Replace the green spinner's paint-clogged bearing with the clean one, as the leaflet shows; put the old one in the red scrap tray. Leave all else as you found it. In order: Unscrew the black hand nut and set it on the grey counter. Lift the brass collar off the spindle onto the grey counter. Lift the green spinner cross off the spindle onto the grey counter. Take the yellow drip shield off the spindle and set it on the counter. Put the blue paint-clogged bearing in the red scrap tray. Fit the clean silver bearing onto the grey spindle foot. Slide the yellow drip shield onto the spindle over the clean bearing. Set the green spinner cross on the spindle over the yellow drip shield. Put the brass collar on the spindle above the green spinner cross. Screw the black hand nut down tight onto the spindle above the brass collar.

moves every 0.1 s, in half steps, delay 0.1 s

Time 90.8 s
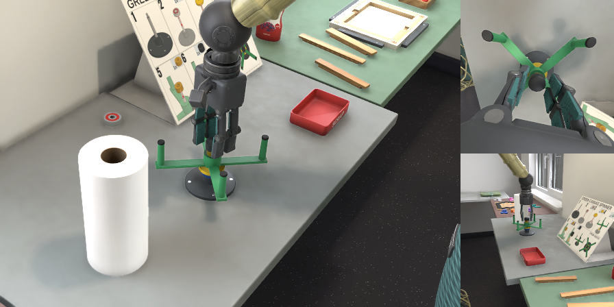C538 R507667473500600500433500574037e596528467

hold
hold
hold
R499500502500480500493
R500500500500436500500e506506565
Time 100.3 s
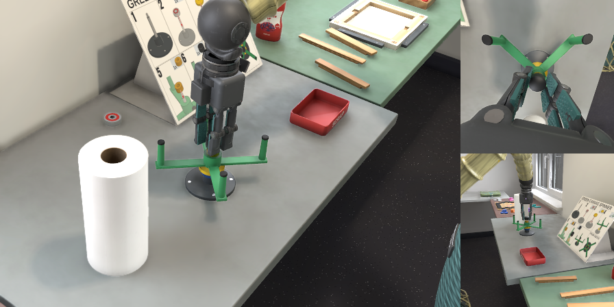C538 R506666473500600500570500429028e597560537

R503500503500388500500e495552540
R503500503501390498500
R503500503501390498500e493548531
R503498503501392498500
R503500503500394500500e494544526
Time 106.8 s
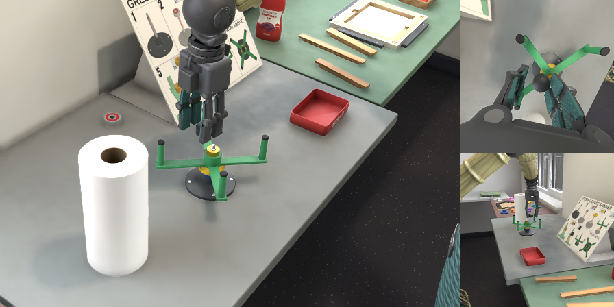C538 R501662477500600500567500426043e595564540

R529524480500536500500
R512540492498514499500
R501538498
R499528502
R500514500
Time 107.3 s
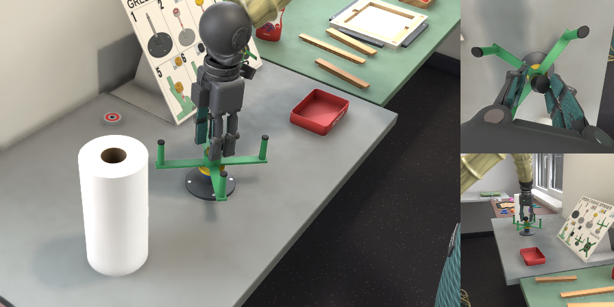C538 R507669473500600500549500413043e596560536

hold
hold
hold
hold
R494504501
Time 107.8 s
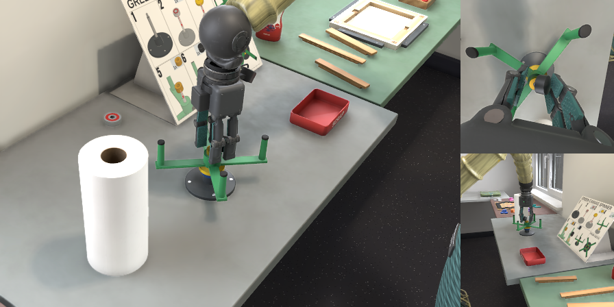C538 R507670473500600499549499413044e596560536

R490506500
R490506502
hold
R495502506502500501500
hold
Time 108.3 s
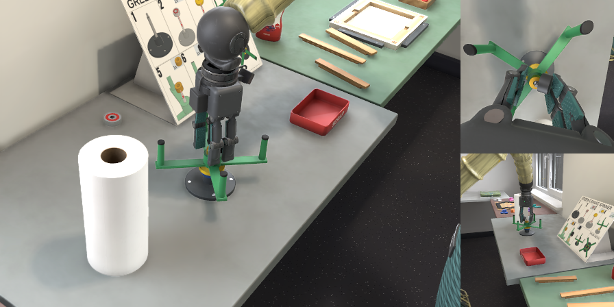C538 R506670472500600499549499413044e595561536

R493504505502500501471
hold
hold
hold
hold
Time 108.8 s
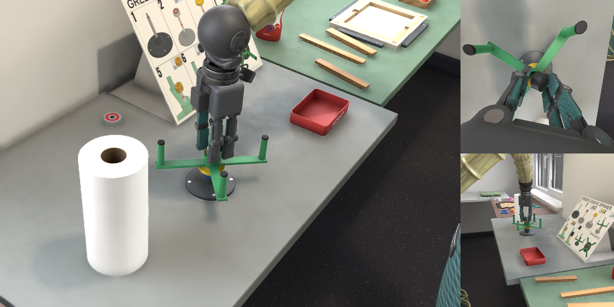C538 R507669472501600499549499413032e595560536

hold
hold
R490510510
R490498510
R490480510e509496502
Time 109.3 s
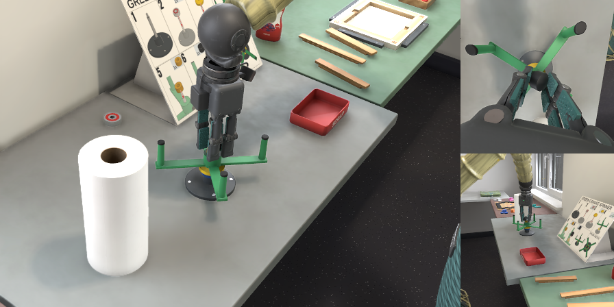C538 R507669472501600499549499413029e595560536

R494460508e514490501
R508462491e515484497
R523478472e512482492
R538508456e504484485
R551532444e497486482
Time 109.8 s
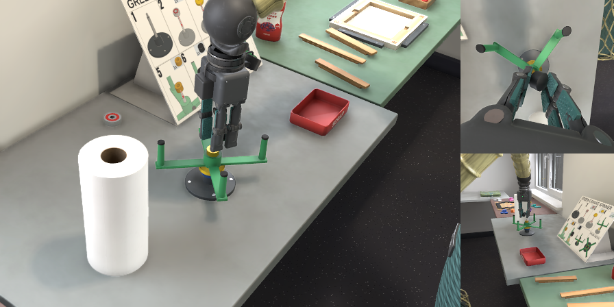C538 R509662469499600500549500413029e598557535

R559548435e488488477
R561552431e482490472
R560554433e477490468
R559554435e472490464
R553556442e468494463
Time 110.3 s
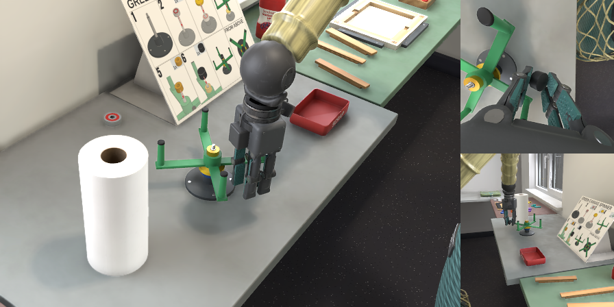C538 R525675452500600500549501413029e595553528

R541558453e464500465
R524552471e466508475
R510542488e473512486
R501526498
hold
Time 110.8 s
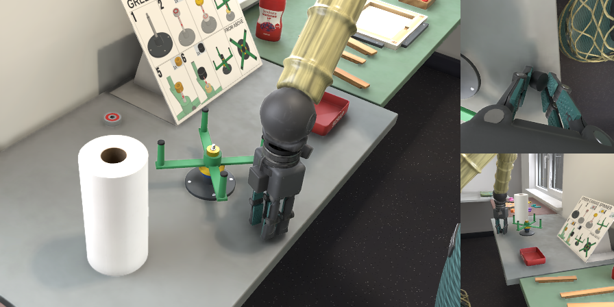C538 R533689444500600500549500413029e587553519

R500500500
hold
hold
hold
R500502500
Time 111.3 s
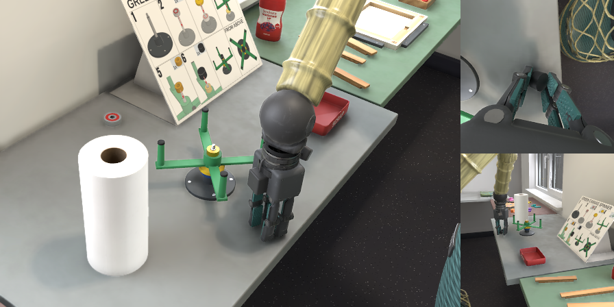C538 R533689444500600500549500413029e586554519

hold
R500500500
hold
hold
hold
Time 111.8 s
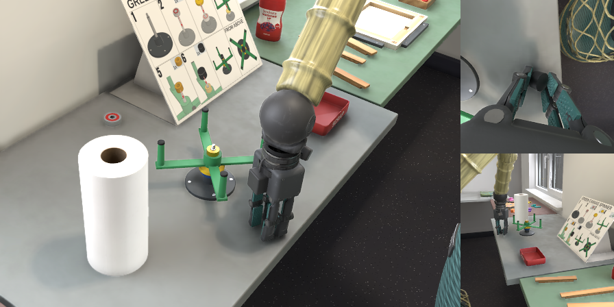C538 R533689444500600500549500413029e586554519

hold
hold
R500500500500500500539
hold
hold
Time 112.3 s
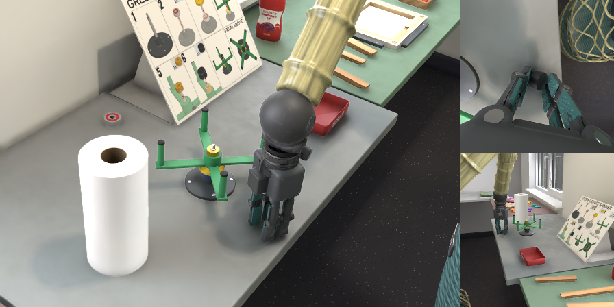C538 R533689444500600500549500413041e586554519

hold
hold
hold
hold
hold
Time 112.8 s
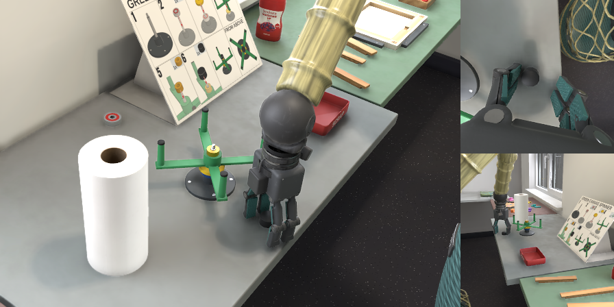C538 R533689444500600500549500413068e586554519

hold
hold
R500480500
R500458500
R494434508
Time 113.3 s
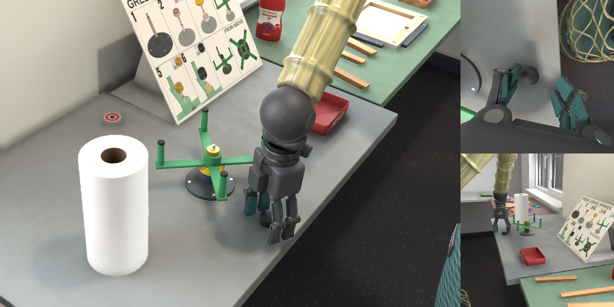C538 R533687444500600500549500413068e587553519

R483420517e547486528
R468420536e544498538
R454434553e535508539
R441450565e522516536
R436464572e510520534
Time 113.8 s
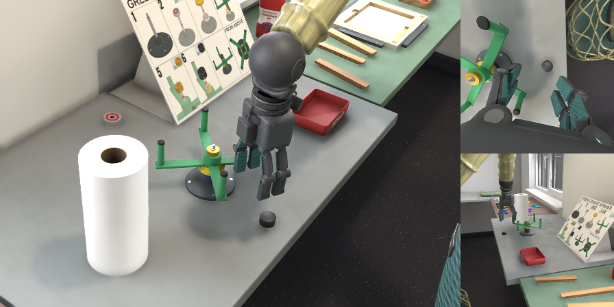C538 R525667453500600500549500413068e598551527

R433472575e504522529
R436480572e498524524
R445496561e492522519
R459514547e485520511
R477530525e485518506
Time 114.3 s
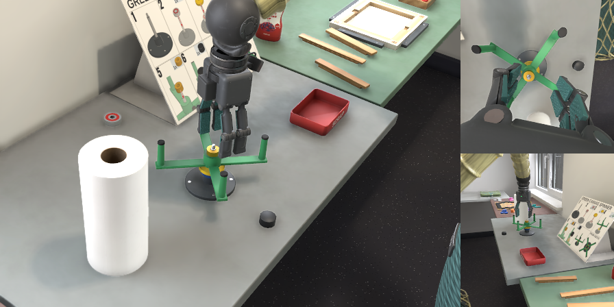C538 R508663471500600499549499413068e599557535

R492536509
R500530500
R500520497
R501510498
hold
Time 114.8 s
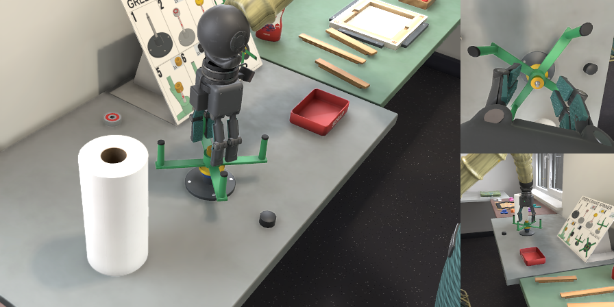C538 R506670473500600500549500413068e595560536

R500500500
hold
hold
hold
R498496499
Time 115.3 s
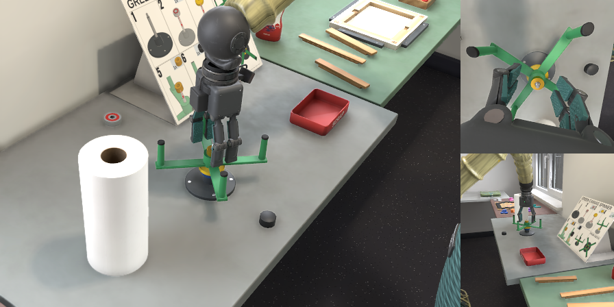C538 R506670473500600500549500413068e595560536

R498494499
hold
hold
hold
R501500498500500500460
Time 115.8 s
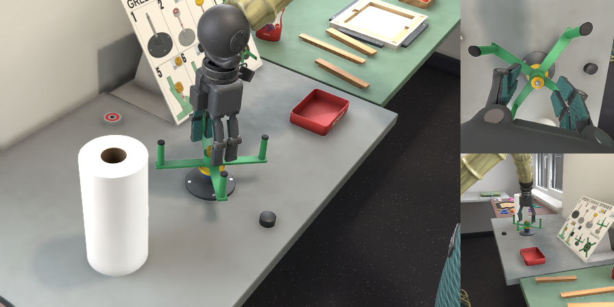C538 R506669473500600500549500413068e595560536

R501500498500500500460
R500500500500500500460
R498500499500500500473
hold
hold
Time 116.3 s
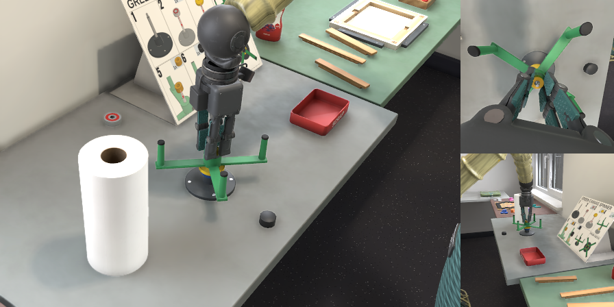C538 R506670473500600500549500413019e595560536

hold
R500500500500500500494
R500494500
R500484500
R500470500
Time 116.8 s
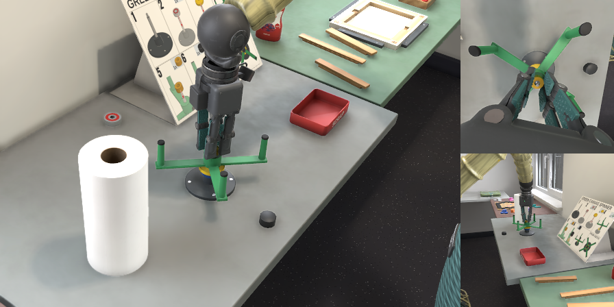C538 R506669473500600500549500413019e596560536

R501458498e514490501
R491460505e509496502
R473476517e496504502
R456502528e479518503
R440528539e463532504
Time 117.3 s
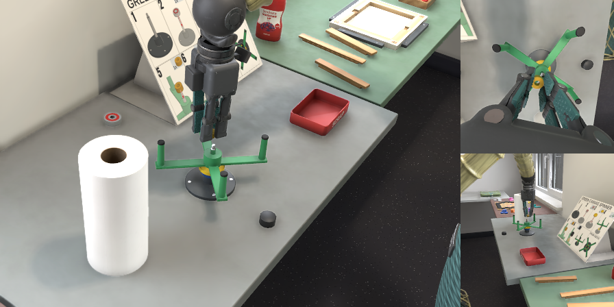C538 R502661475500600500549500413019e598559536

R431546547e453540503
R428550550e452544502
R429552548e452546502
R432558545e453550500
R443564538e456548500
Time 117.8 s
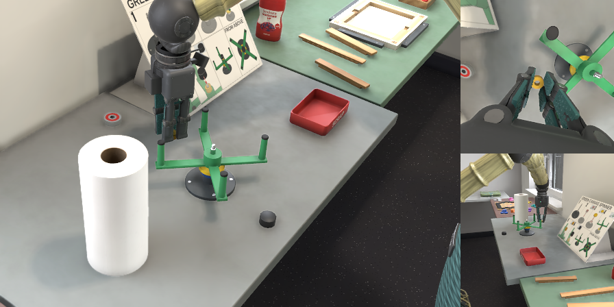C538 R484673488501600499549499413019e585570537

R459566528e463544501
R476558517
R489544507
R499526502
R501510498
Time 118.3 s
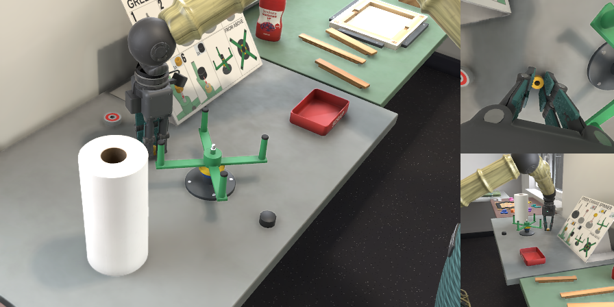C538 R476688493500600500549500413019e576580536

hold
hold
hold
hold
R500500500500500500520
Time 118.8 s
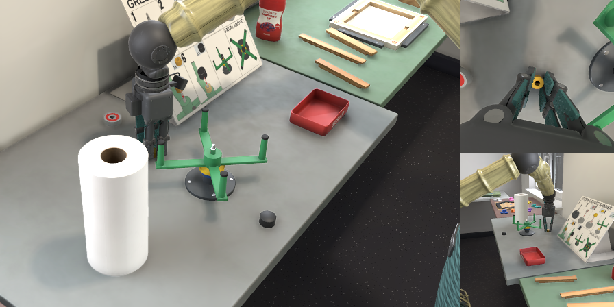C538 R476689493500600500549500413019e576580536

hold
hold
hold
hold
hold
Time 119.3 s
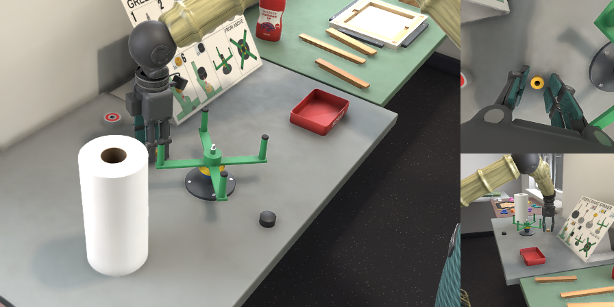C538 R476689493500600500549500413039e576580536

hold
hold
R501486498500500500510
R501468498
R507444495e518476500
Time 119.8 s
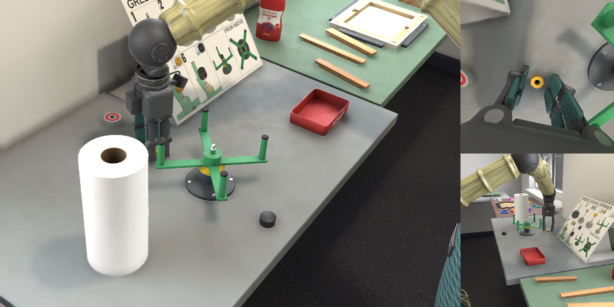C538 R476687493500600500549500413047e577580536

R516426487e528466500
R535420477e538456500
R553426464e545450498
R565442455e548452498
R573456449e547456500
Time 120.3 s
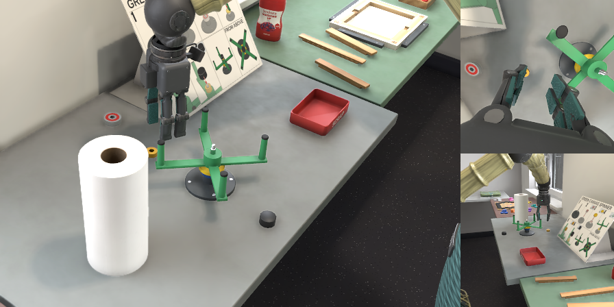C538 R485668487499600500549500413049e585570536

R577466447e545458498
R577472447e544462497
R565490455e531474497
R551512467e516488500
R525542482e493506502
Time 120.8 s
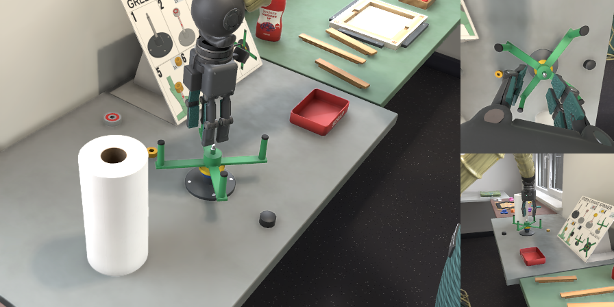C538 R504662474499600500549501413049e597559536

R508562494e477518502
R501556498e477520502
R500534500
R500514500
hold
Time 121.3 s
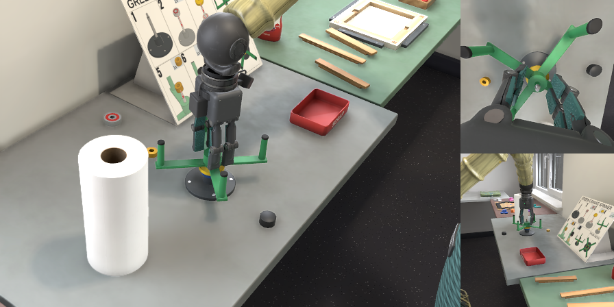C538 R506673473500600500549500413049e594561536

hold
hold
hold
R500500500500500500476
hold
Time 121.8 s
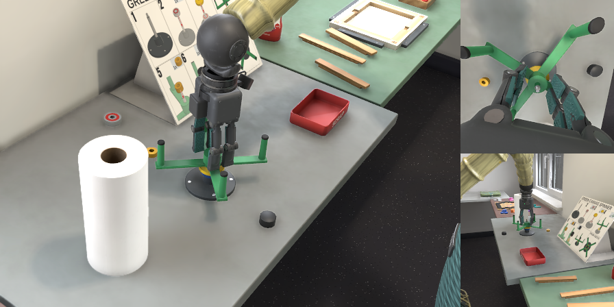C538 R506674473500600500549500413049e594562536

hold
R500500500
R500490500
R500472500
R500448500500500500490
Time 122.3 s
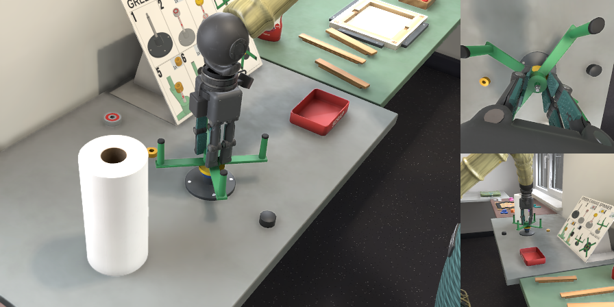C538 R506672473500600500549500413032e594561536

R498426499e527478499
R513430503500504500500e534478502
R535456511500512500500e545478508
R562484520500522500500e557480516
R582508526501530498500e569482520
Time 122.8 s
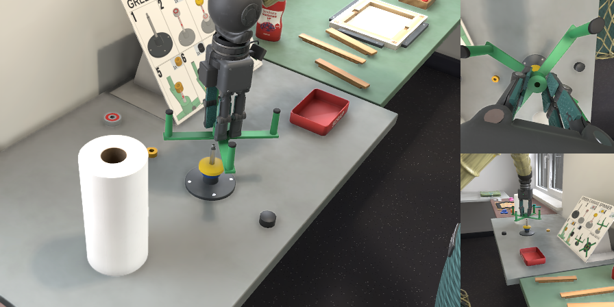C538 R510658474500600500545500411031e603556537

R590526530501536498500e570484522
R588538528500538500500
R578554525498538499500
R563572521500538497500e519496505
R541582513501534498500e491502498
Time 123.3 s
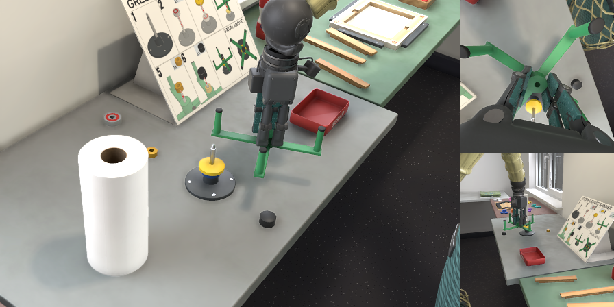C538 R534668483499600499510499401031e620552542

R521582507501528498500e469504490
R507568504501518498500e463506488
R502548501500508500500e471508494
R501526498e483506499
hold
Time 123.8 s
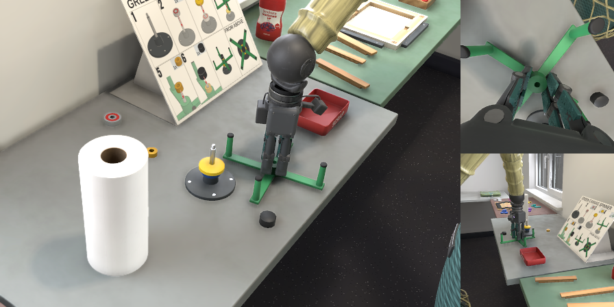C538 R538686484500600500492500400031e614553541

R500504500
hold
hold
hold
R500500500
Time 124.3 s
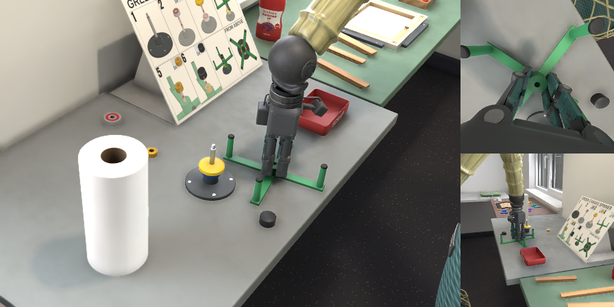C538 R538686484500600500492500400031e613553541

hold
hold
hold
R498500499500500500518
hold
